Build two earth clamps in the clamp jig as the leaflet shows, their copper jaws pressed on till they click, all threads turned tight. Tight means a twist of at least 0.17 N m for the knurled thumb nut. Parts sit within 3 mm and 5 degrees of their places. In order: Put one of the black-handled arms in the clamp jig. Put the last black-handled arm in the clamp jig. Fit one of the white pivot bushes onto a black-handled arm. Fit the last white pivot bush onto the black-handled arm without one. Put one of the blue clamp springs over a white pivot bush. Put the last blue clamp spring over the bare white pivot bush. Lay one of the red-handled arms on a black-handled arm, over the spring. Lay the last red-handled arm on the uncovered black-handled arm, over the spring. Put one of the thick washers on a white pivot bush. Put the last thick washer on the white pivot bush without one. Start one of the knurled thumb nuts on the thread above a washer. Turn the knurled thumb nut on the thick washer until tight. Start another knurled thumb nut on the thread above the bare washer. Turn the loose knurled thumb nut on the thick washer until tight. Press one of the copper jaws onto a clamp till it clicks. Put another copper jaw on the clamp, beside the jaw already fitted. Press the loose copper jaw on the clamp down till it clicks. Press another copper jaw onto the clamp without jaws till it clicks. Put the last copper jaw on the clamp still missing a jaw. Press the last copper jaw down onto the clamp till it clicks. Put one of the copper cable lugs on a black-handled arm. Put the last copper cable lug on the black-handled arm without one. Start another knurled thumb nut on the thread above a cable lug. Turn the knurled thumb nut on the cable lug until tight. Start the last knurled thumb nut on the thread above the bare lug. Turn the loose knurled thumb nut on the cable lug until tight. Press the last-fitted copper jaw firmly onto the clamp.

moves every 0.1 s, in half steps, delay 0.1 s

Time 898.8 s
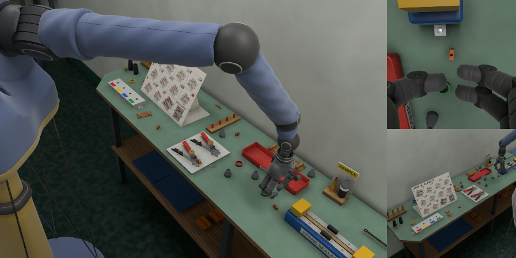C538 R587768491500600500416500445011t500483658i515516660m485516660e525595452

hold
hold
R500504498
R500514496
R502530492
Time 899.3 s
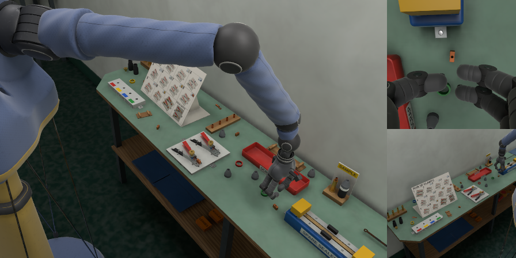C538 R588768491500600500416500445011t500483658i515516660m485516660e525596453

R504542488
R504546488
R502546490
R500536492498502498500
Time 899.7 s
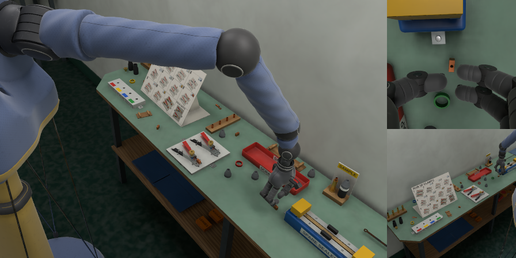C538 R589777489500600500416500445011t500483658i515516660m485516660e527601457

R498526498
R498514498
R496510498
R498506498
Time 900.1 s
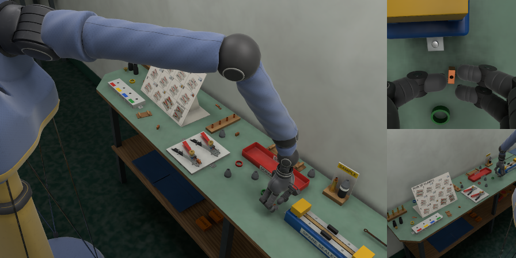C538 R589784488500600499416500446011t500483658i515516660m485516660e528606461

hold
R498498498
hold
hold
hold
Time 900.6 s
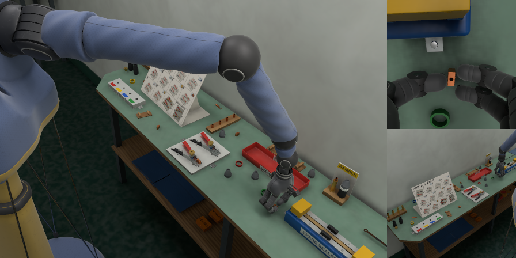C538 R589786488500600499416500446011t500483658i515516660m485516660e528607462

Rt500505500i500495500m500495500
hold
Ri500495500m500495500
Rt500504500i500495500m500495500
Rt500499500i500499500m500499500
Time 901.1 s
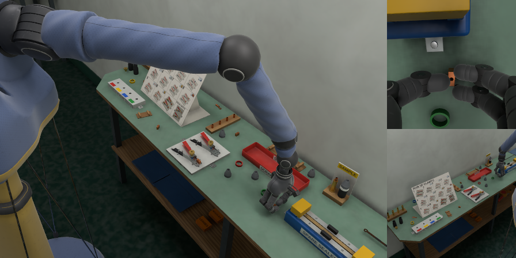C538 R589786488500600499416500446003t500487659i515512661m485512661e528607462

Rt500501498i500498498m500498498
Rt500503497i500497497m500497497
Rt500504497
Rt500505497i500496498
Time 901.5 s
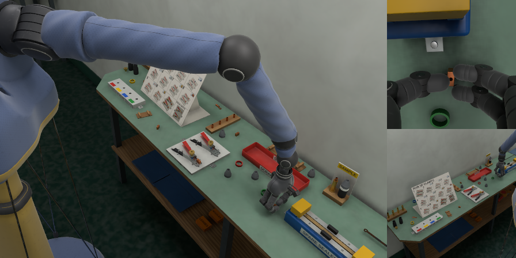C538 R589786488500600499416500446003t500486658i515511660m485511660e528607462

Rt500505498
hold
hold
R498486500
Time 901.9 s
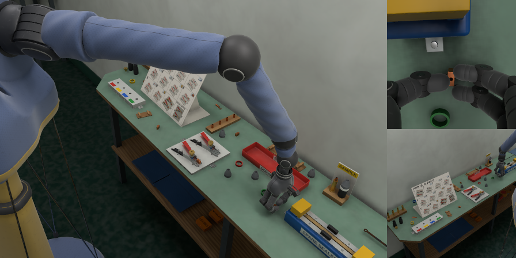C538 R589786488501600499416500446003t500486658i515511660m485512660e528607462

R496472500
R490454502
R482442511
R461450525500498502500
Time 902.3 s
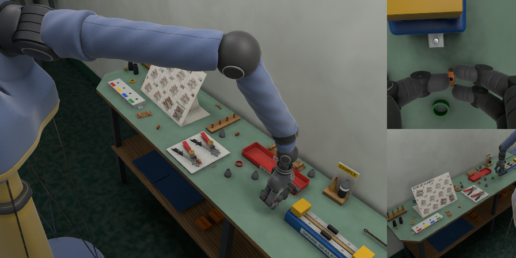C538 R588777489501600499416500446003t500486659i515511660m485511660e526600457

R437470542e496492486
R418484557500498500500e496498486
R404490567502496500500
R394490572500496502500
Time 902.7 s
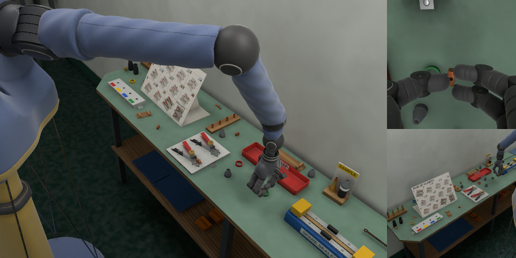C538 R571773501501600500417501444003t500486659i515511660m485511660e525597453

R392488576500496502500
R389488578
R390488576500498502500
R390488576500496502500
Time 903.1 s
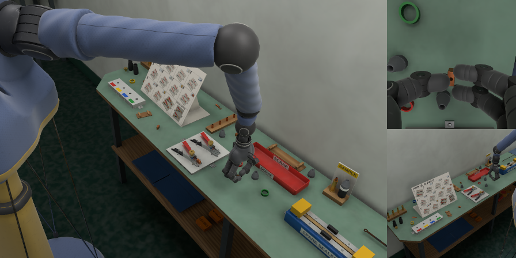C538 R547771518501600500418500442003t500486659i515511660m485511660e525597454

R390490576500496502500e509530518
R390490576500496502500
R394488574
R404490565500498502500
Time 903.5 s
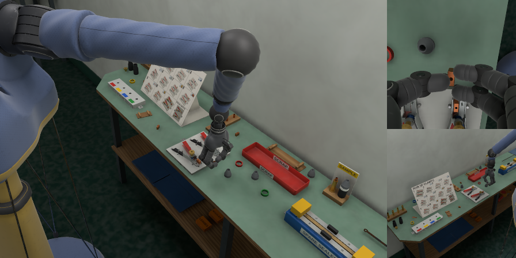C538 R523769535500600500420500440003t500486659i515511660m485511660e527603460

R418496557500496502500
R439516542
R461536525
R478536513
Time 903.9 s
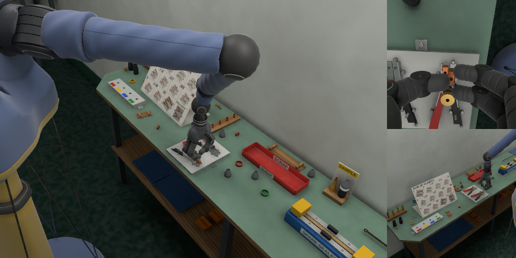C538 R509772545499600499421499439003t500486659i515511660m485511660e529611468

R492524500
R498510496
R498500498
hold
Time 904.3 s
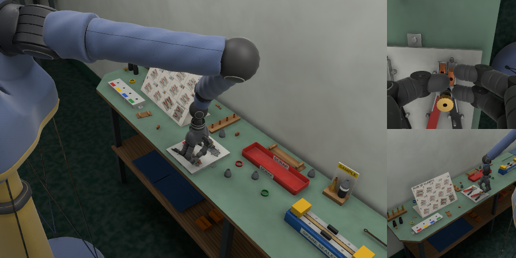C538 R509776545499600499421499439003t500486659i515511660m485511660e530613470

hold
R498502498
R498506498
R498506498
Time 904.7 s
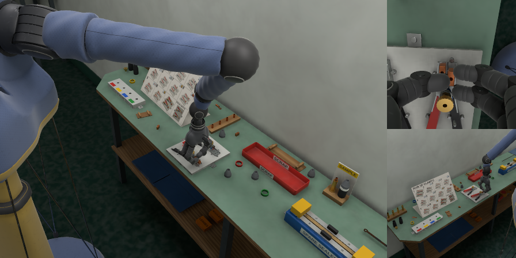C538 R509777545499600500421499439003t500486659i515511660m485511660e530614471

R498504498
R498502498
R498500498
Rt500505496m500497499
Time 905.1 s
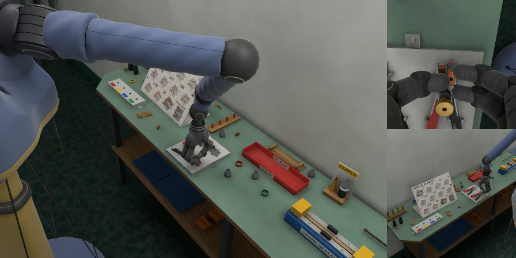C538 R509779545499600500421499439003t500486659i515511660m485511660e530614471

R498498500
hold
hold
hold
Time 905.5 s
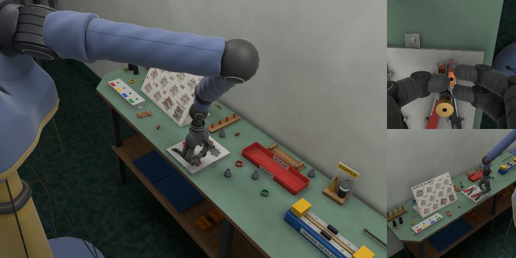C538 R509779545499600500421499439003t500487658i515512660m485512660e530614471

hold
R498498500
R498502500
R498504498
R498504498
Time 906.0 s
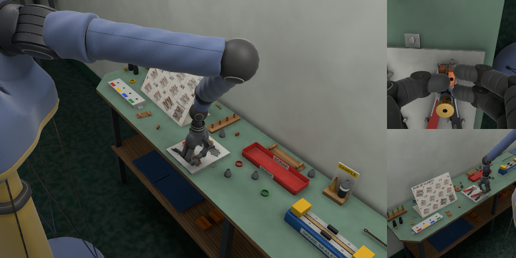C538 R509780545499600500421499439003t500487658i515512660m485512660e530615472

R498504498
hold
hold
hold
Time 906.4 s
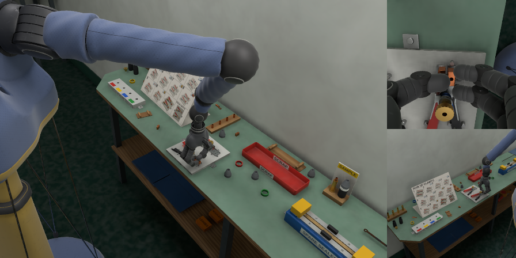C538 R509781545499600500421499439003t500487658i515512660m485512660e530615472

Rt500502499i500498499m500498499
R498498500t500500501i500499500m500499500
Rt500498500i500502500m500502500
Rt500497500i500503500m500503500
Ri500504500m500504500
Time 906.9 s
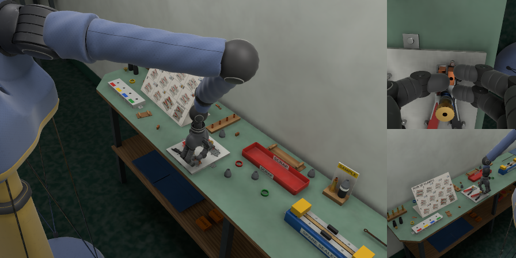C538 R509781545499600500421499439005t500485658i515513660m485513660e530615473

hold
Rt500499500
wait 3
R500490498
R504484498
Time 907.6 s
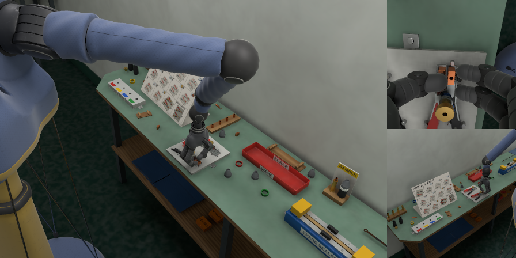C538 R509781545499600500421499439010t500483658i515515661m485516660e530615472

R514486496
R522494495
R518504495
R510510496
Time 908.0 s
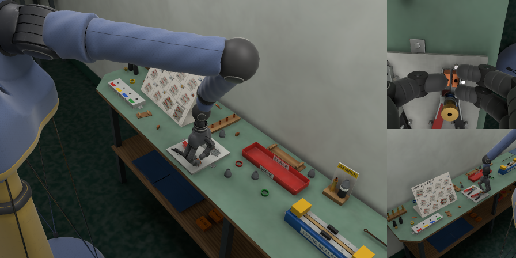C538 R513779545499600500421499439010t500483658i515516661m485516660e530614471

R504512498
R498512498
R496512498
R498516498
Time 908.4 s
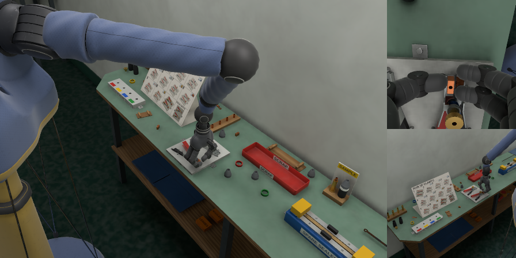C538 R513782544499600500421499438009t500483658i515516661m485515658e530615472

R498520498
R500522500m500502505
R500524500m500503508
R500526500500502496500m500504510
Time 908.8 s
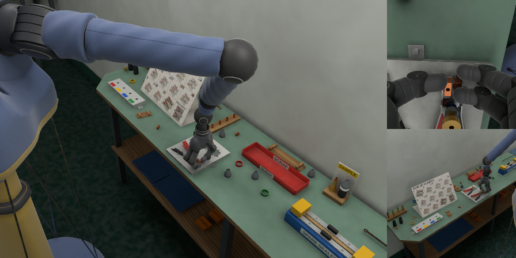C538 R513783544498600500421498438009t500483658i515516661m485513653e530615472

Rt500501501
Rm500505512
Rm500506513
Rm500506514
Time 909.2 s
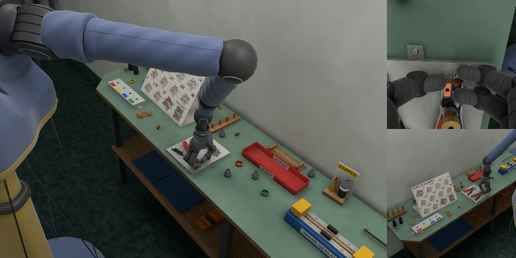C538 R513783544498600501421499439010t500482659i515516661m485513653e530615472

R502526500t500502501m500507515
R502528500m500509516
R502532500m500510516
Rm500510516
Rt500503499
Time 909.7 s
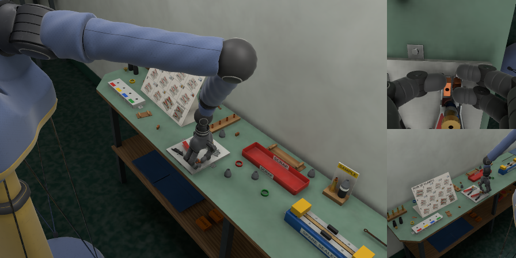C538 R513783544497600501421499439010t500482659i515516661m485512655e530615472

hold
Rm500511516
R502532502
R502526502t500504499
R502520502
R502512502t500504498m500511515
R502502502t500503498m500511514
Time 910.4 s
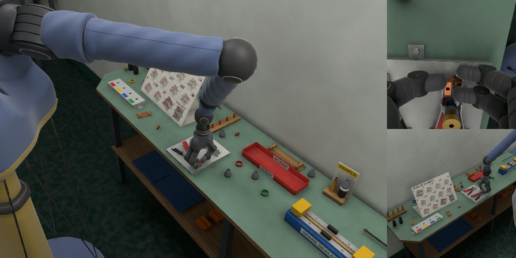C538 R513782544497600501421498439008t500483660i515516661m485513658e530614471

R502492502m500511512
R500484500t500499499
R496482498t500498500m500509506
R494482496t500497501m500507503
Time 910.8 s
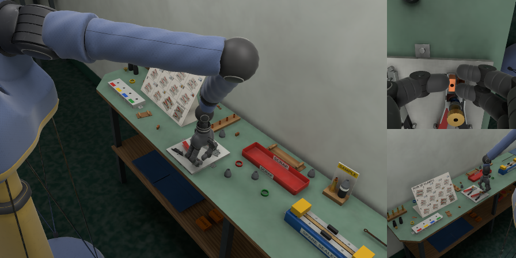C538 R514779545499600500421499439008t500486658i515516661m485517667e530613470

R496486498m500502498
Rm500494493
Rm500493491
Rm500494493
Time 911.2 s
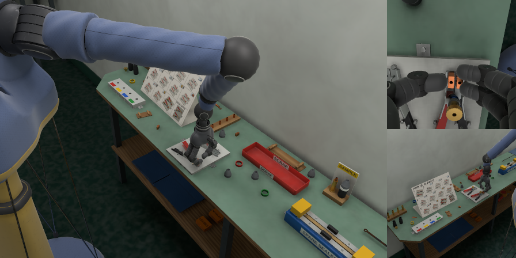C538 R514777544500600500421500439012t500483659i515516661m485520665e530612470

hold
hold
R496488498
R498476500
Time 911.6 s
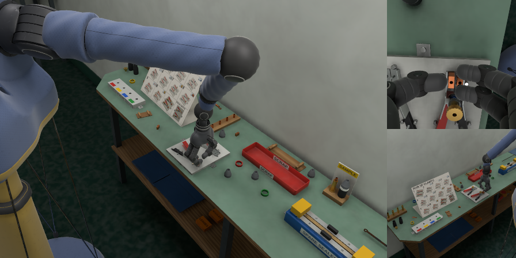C538 R514777544500600500421500439011t500483659i515516661m485516660e530612470

R500460502500496500500
R506450508500490500500
R521458527500476500500
R536474549500460500500t500499500i500501499m500501500
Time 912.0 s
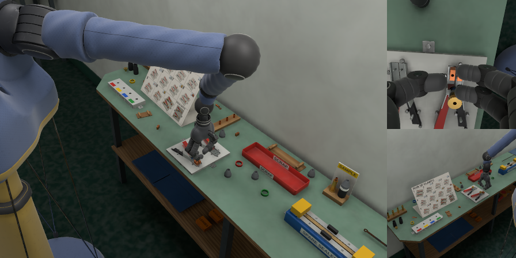C538 R515768546500600500425500434011t500483659i515516661m485516660e529608467

R550488568500444500500
R563498580500434500500
R569502590500426500500
R571500594500420498500
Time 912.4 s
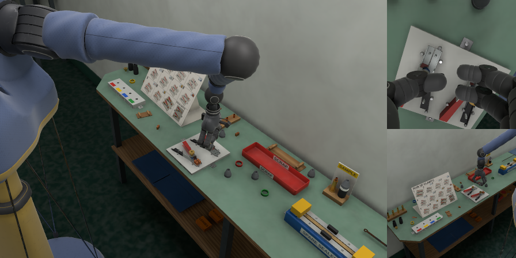C538 R528767562499600500461500408012t500482659i515516660m485516660e531616476

R571498594500420498500
R569498592500422498500e503544582
R567500590502424498500
R569498592502422498500
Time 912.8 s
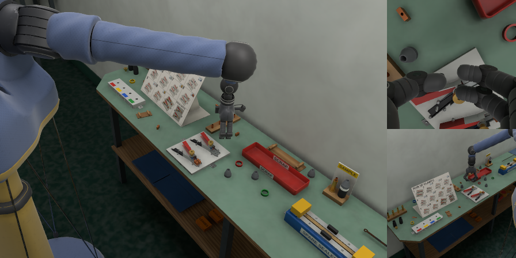C538 R543767582499600500518500402012t500482659i515516660m485517660e531625492

R555498574500438498500
R542500553500454496500
R527498533500468496500
R513496518502480498500
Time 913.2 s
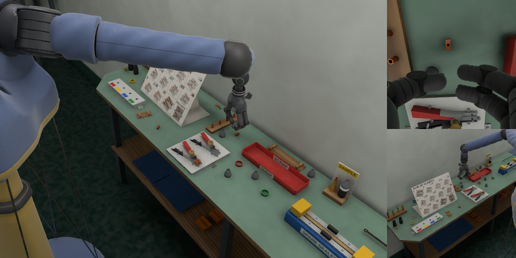C538 R556768598499600499559500419012t500482659i515516660m485517660e530631505

R504496506
hold
hold
hold
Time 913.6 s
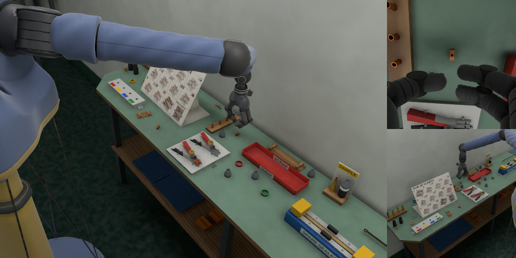C538 R557767600500600500564500423012t500482659i515516660m485517660e530631506

R500504500
R502514502
R506530506500498498500
R508542508
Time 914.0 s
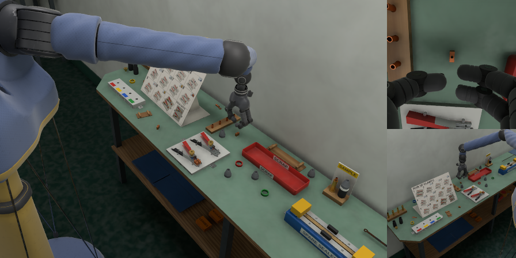C538 R558770600500600500564500423012t500482659i515516660m485517660e530633509

R508546508
R506544508
R504536502
R500526498
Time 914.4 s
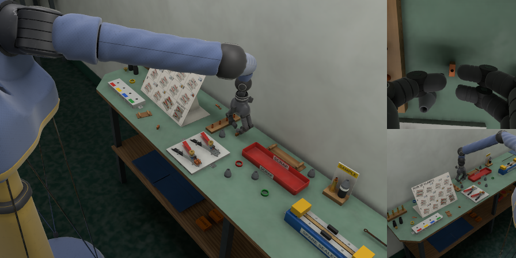C538 R560781602500600500564500423012t500482659i515516660m485517660e528639514

R498514498
R498508498
R498504498
R496502498
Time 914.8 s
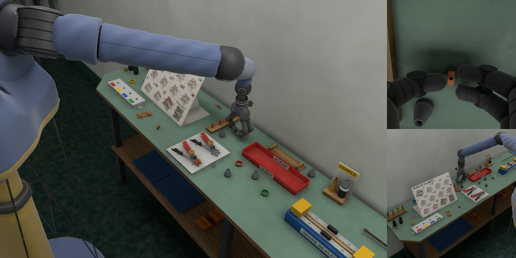C538 R560785602500600500564500423012t500482659i515516660m485517660e527640515

hold
hold
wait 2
R498494498500498500500t500505500i500496500m500496500
Rm500495500
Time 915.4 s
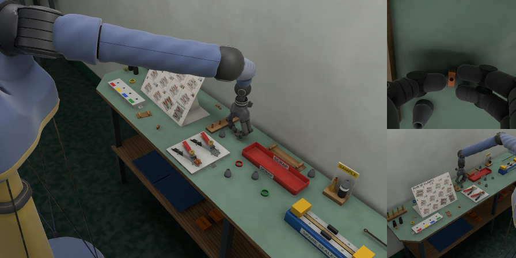C538 R560786602500600500564500423012t500482659i515516660m485517660e527640515

Rt500505500i500496500m500495500
Rt500504500i500495500m500495500
Rt500504500m500495500
Rt500499499i500501500m500499499
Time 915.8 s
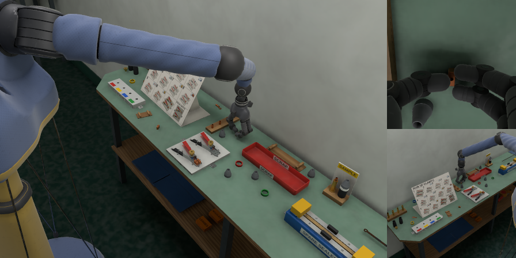C538 R560785602500600500565500424003t500487659i515512660m485512661e527640515

Rt500501498i500499499m500498498
Rt500503497i500498498m500497497
Rt500504497i500497498
hold
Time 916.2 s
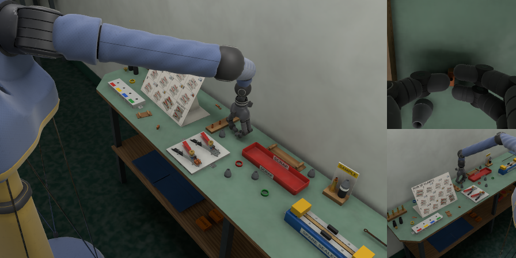C538 R560786602500600500565500424003t500486658i515512660m485512660e527640515

Rt500505497m500496498
hold
hold
R498486498
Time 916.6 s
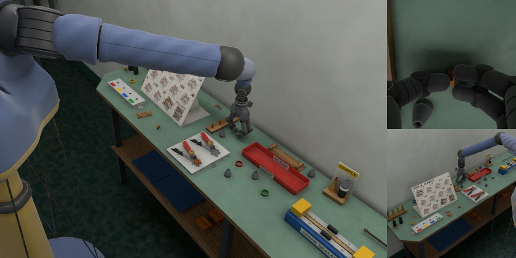C538 R560786602500600500565500424003t500487658i515512660m485512660e527640515

R498474498
R496454494500504500500
R492440488500512500500
R479440475500532500500
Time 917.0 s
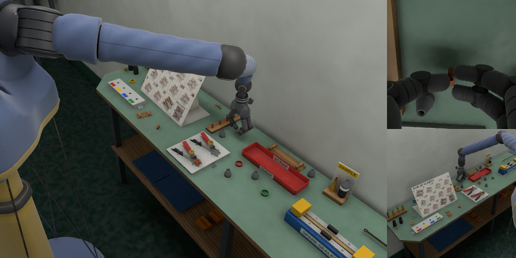C538 R560777601501600500562500421003t500487658i515512660m485512660e529636510

R467452457500552500500
R458464445500568500500
R454474438500576502500
R450484436500580502500
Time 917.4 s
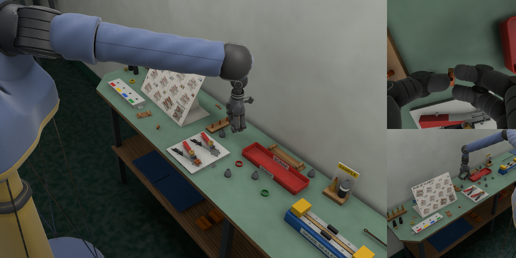C538 R553770592501600500525500403003t500487658i515512660m485512660e530631500

R450490434500582502500
R450492434500582502500
R450494432500584502500
R452496436500578502500
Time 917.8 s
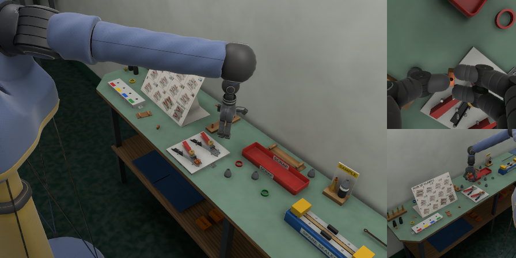C538 R541768575500600500455500410003t500487658i515512660m485512660e531622484

R458500443500570502500
R469516457500554502500
R477536471498536500500
R485538484498518502500
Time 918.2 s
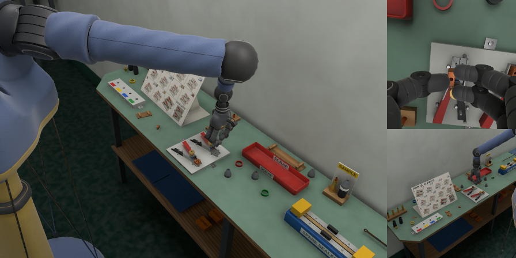C538 R534771566500600500424500435003t500487658i515512660m485512660e531619479

R496528494
R500510498
R496500498
hold
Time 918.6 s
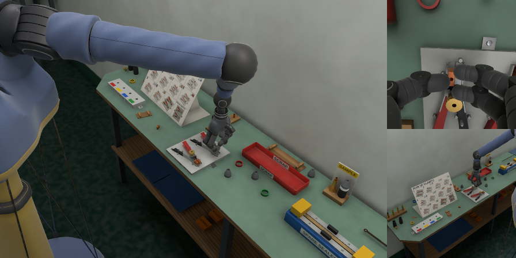C538 R533776565499600499421499438003t500487658i515512660m485512660e531621480

hold
R498500500
R500506500
R500506498500500498500
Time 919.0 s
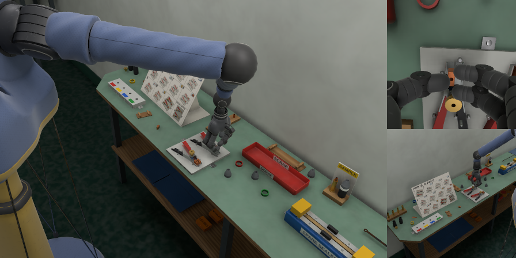C538 R533777565499600499421499438003t500487658i515512660m485512660e531622481

R498504498
R496502498
R498500498
hold
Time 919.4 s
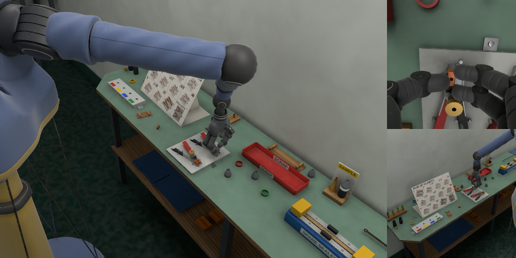C538 R533779565500600499421499438003t500487658i515512660m485512660e531622481

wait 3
R496500500
R496502498
R498502498
R498504498
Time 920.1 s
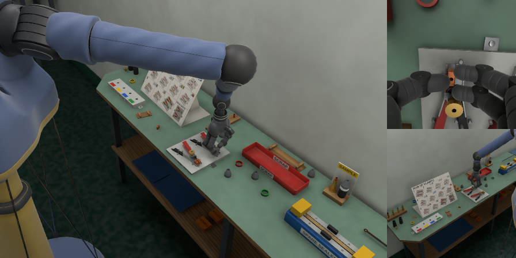C538 R533780565500600499421499438003t500487658i515512660m485512660e531623482

R498504498
R498504500
R498502500
hold
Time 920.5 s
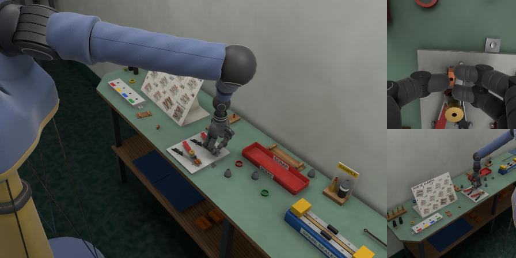C538 R533781565500600499421499438003t500487658i515512660m485512660e531624482

hold
R498500498t500506497i500495497m500494497
R498504498t500513492i500489494m500488493
R498510498t500520486i500483490m500482489e500506510
R498516498t500522485i500482489m500481488e500508514
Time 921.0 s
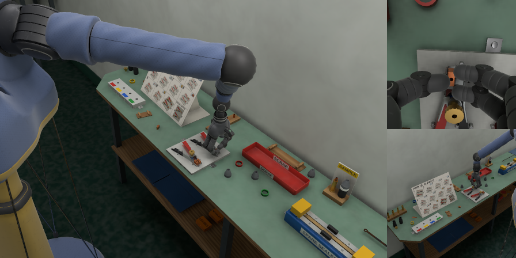C538 R533782565500600499421500438003t500487658i515512659m485512660e531624483

R498520500m500481489
R498526498
R498530498
R498534498
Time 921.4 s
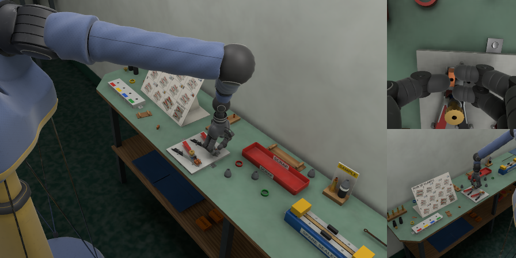C538 R533782565500600500421500438003t500487657i515512659m485512659e531624483

hold
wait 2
R496528498
R496520498
R496512498
